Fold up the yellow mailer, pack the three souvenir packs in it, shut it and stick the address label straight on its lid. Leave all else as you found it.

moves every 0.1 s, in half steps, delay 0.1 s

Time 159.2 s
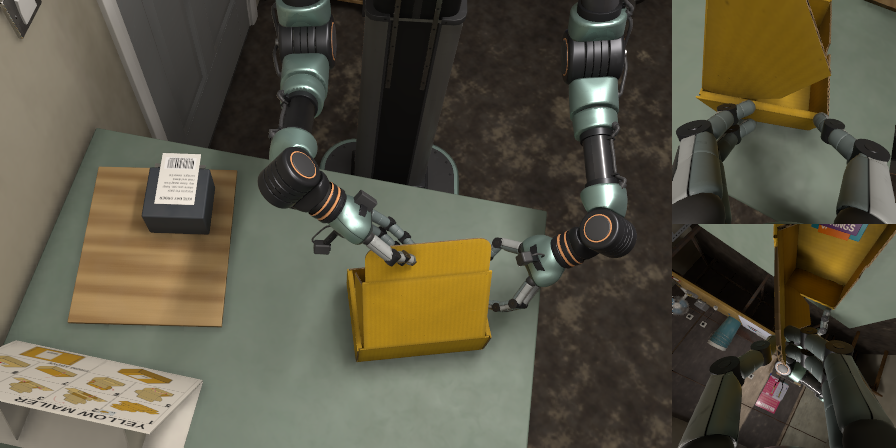C564 R530753362578558474490551585002t500487646i512507647m488507647e490736455 L572794366431572492479490597064t500542645i512461646m488460647e613736448

R497510512471500497500t500515494i500492496m500493496
R496514516463500496500t500517492i500488494m500490495
R496514516461500495500i500487494 Li500496501
R497516514461500495500 Lt500498500
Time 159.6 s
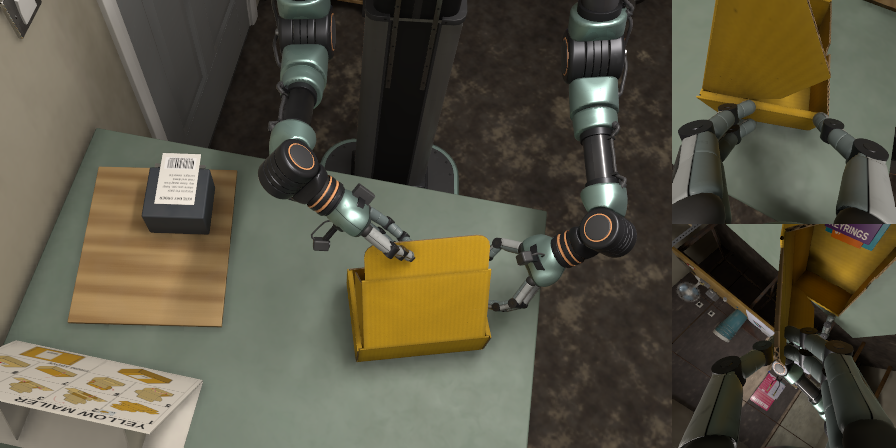C564 R530755365579549463492569572000t500491645i512507646m488505645e489738466 L572794366431572492479490597063t500541646i512461647m488460647e613736448

R497516512462500498500
R497518512462500498500m500493497
R496520509460502497500 Lt500499500
R497522507461502501500 Li500497500
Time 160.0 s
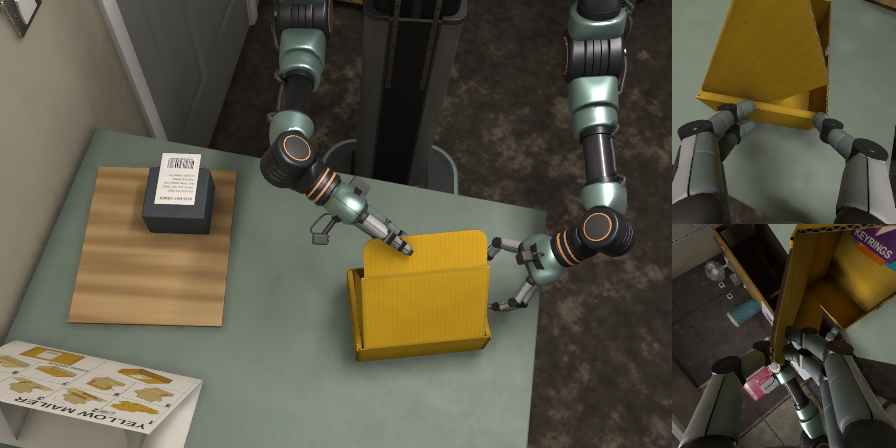C564 R530758367580534451494586550000t500491645i512508646m488504645e488739476 L572794366431572492479491597063t500540646i512460647m488460647e613736448

R498524504460502503500
R499524502460502503500
R500524500462504504500i500485493m500496498
R501526498462504504500 Lt500501500
